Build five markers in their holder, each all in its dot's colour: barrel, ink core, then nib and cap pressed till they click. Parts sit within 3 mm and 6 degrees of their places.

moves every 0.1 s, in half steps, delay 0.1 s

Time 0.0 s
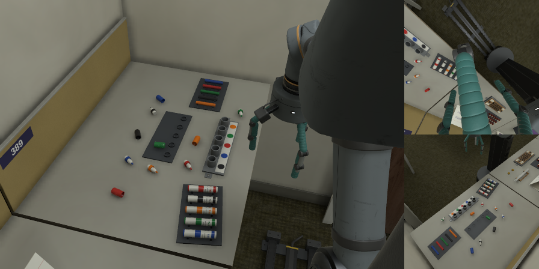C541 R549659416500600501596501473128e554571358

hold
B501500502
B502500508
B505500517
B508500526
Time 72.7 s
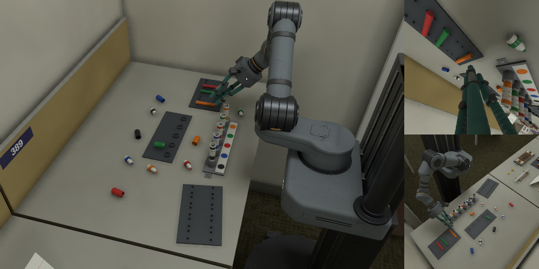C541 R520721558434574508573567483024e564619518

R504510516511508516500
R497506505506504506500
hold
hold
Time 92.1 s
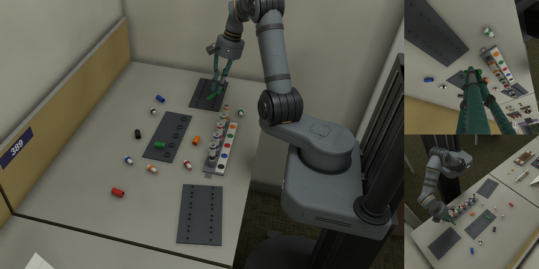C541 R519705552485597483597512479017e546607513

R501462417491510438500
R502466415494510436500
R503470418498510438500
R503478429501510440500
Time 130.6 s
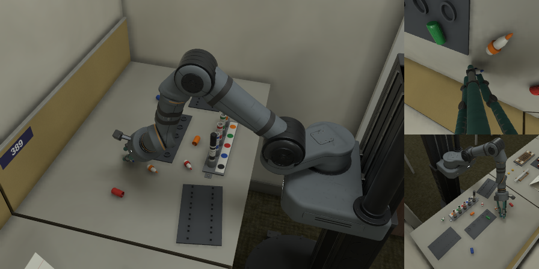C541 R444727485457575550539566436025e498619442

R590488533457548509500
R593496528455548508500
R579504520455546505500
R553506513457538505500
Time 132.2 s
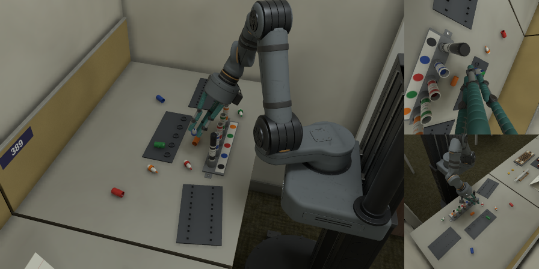C541 R503707495453584475454452425025e544600475

R583484499447534503500
R561498495457526502500
R533506496474514501500
R509508496488504500500
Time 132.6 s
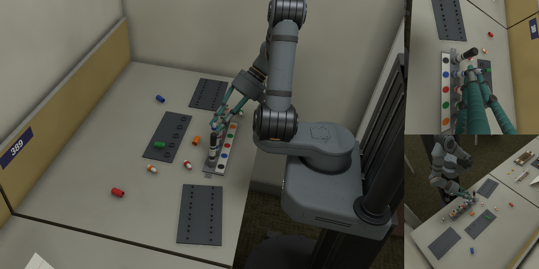C541 R519704495442572461443430457025e556602490

R499506497
hold
hold
hold
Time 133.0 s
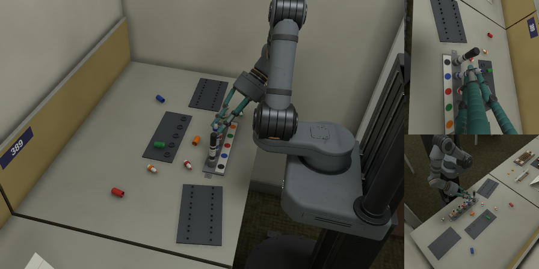C541 R519705495442571459442429459025e558604494

hold
R503500502503500502489
R509502505505500503500
R507508504
R502514501
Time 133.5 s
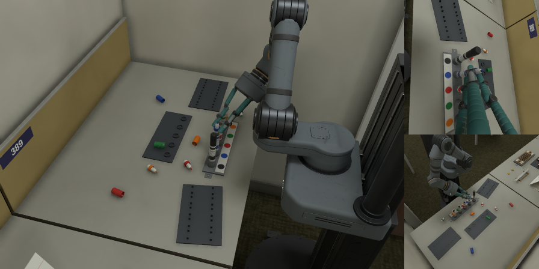C541 R520706496441571461443429458025e559603494

R500518500
R500520500
R500520500
R500520500
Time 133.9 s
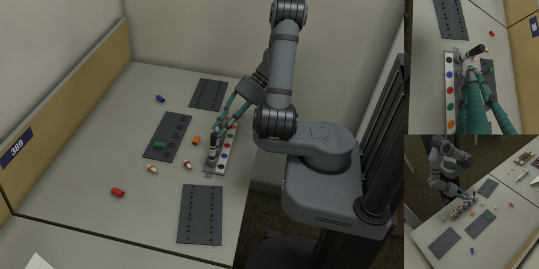C541 R520710496441571460443429458024e559606496

R500516500
R502518501
R501518503
hold
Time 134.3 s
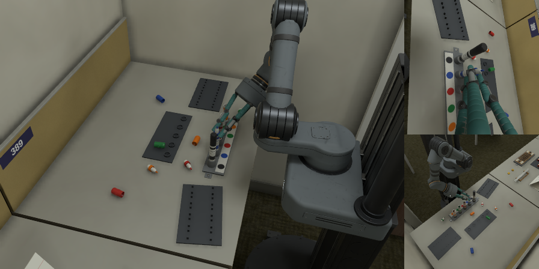C541 R520711495440569460445427459024e560607499

hold
hold
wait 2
R500510500506498494507
R500502500506498494511
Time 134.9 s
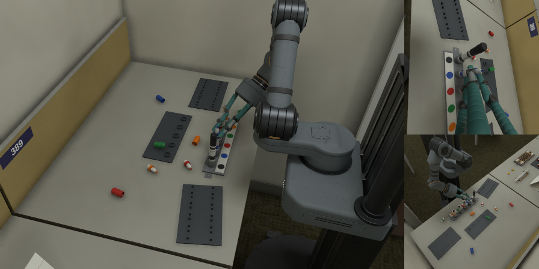C541 R520711496440569460445427459024e560608499

R498500499503500495500
hold
hold
R502498501
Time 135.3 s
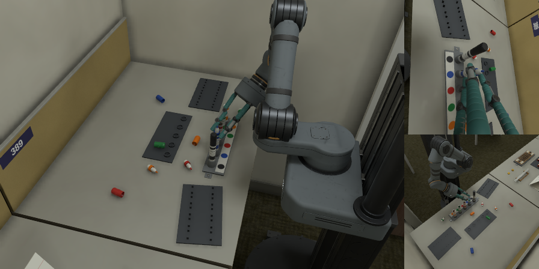C541 R520711496441571461443430458036e559607497

R509488508
R516476512503498499500
R507460504520492498500
R490450494537484497500
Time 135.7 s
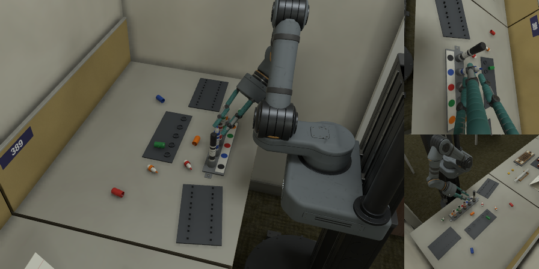C541 R522707497442572462443431455036e560605496

R467446492544480496500
R449452499543478495497
R427484498544474496497
R411516486548470498500
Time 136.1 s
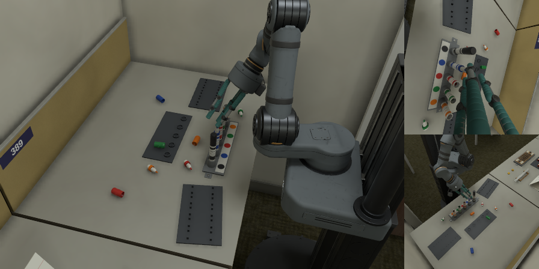C541 R514696497450584479450452428036e553594472

R411536477552468499500
R421542476556466496497
R436544471558464493500
R448544466556466492500
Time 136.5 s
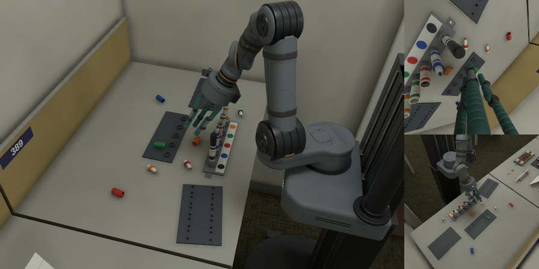C541 R495704492455589500471486405033e545594458

R462548466550468491500
R476550469545472487500
R494550468544474478500
R509546461547472468500
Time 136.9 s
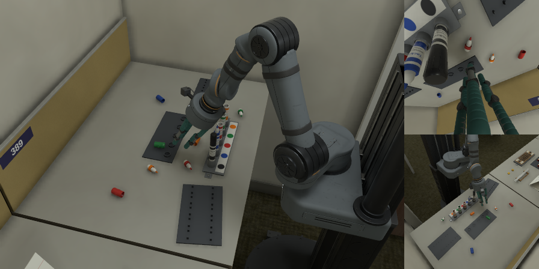C541 R488714485461589522494522403033e541599445

R523534458553468467500e493534426
R531526456556462469500e499532425
R533516461556460473500
R528516470548464478500
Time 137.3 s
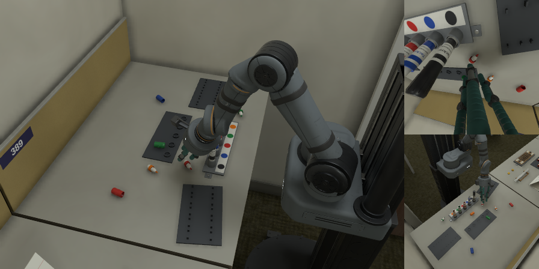C541 R492720476472584547526554420033e539606430

R517512484532476486500
R507510497516488493500e480514490
Re486504501
hold
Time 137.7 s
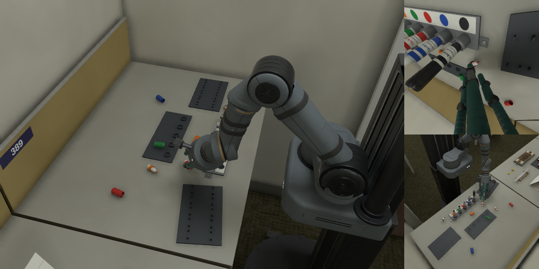C541 R495722473470575559542566438033e538611423

hold
hold
R496516511
R493528524501502498500
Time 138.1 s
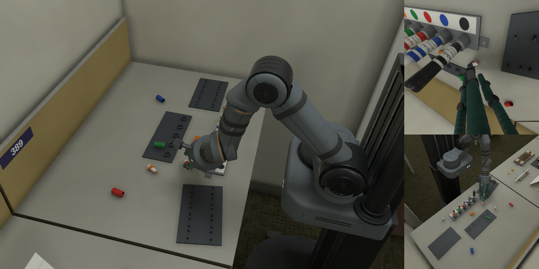C541 R495722473471575559542566437033e537611423

R490534529
R486534527
R490524520
R496514511499500502489
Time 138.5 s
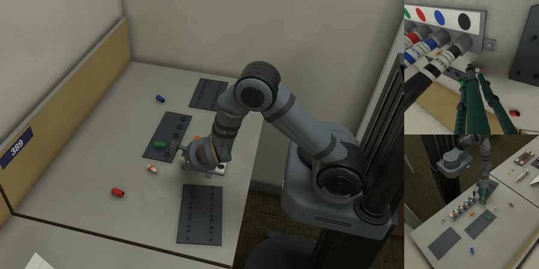C541 R493729479472575560542566437033e532617427

hold
R499502502
hold
hold
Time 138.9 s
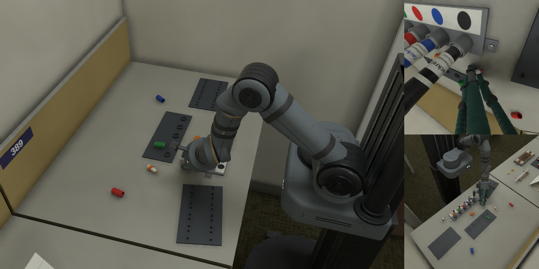C541 R492730480472575559542566437025e531619429

hold
R500498500500500500506
R500490500497502501500
R498478503492504502500
R488468516477514512500
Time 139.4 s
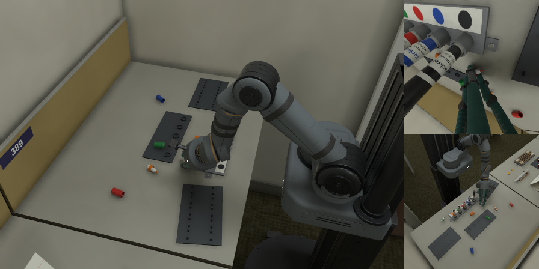C541 R492729480472576559541565436025e532618429

R479462531462524521500
R472456542451530527500
R474454547447532529500
R489454549447534529500
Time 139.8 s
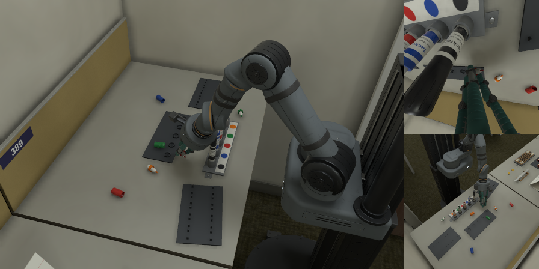C541 R488721487468585541518548414025e537609436

R509456550446536528500
R531460549443538524500
R548464548442538519500
R559470545440538515500
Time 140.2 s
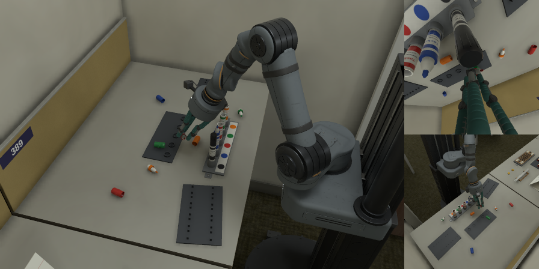C541 R491712497459590516486512402025e541602451

R566472542438538514500
R571474538437538511500
R575476534434538509500
R576482525432536508500
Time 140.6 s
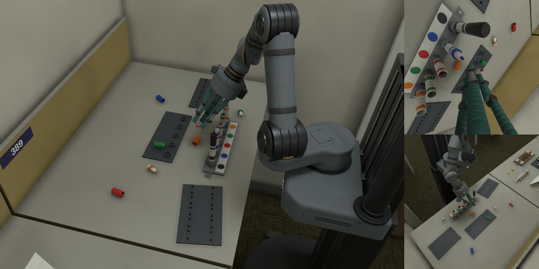C541 R505706506451587489461467414025e547600470

R575488519433532506500
R567496510436528506500
R555504505441524504500
R532508501458516503500
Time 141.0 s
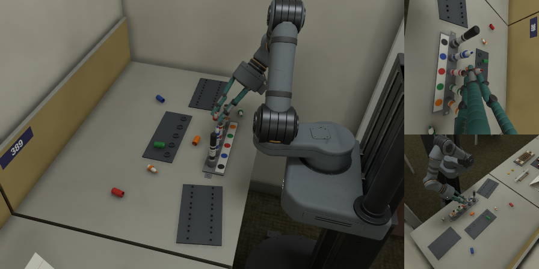C541 R520704509441572463448432449025e557606494

R514508499480506502500
R502506497494502499500
hold
hold
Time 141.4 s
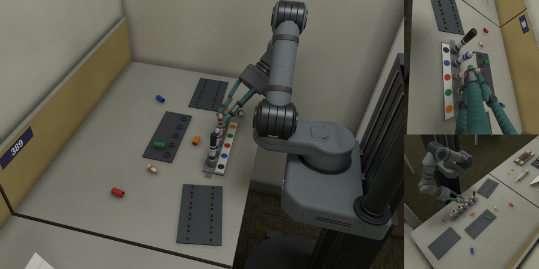C541 R523706509439566456446425463025e562612504

hold
R500506500503500502490
R502512501505500503500
R502516501
R500520500
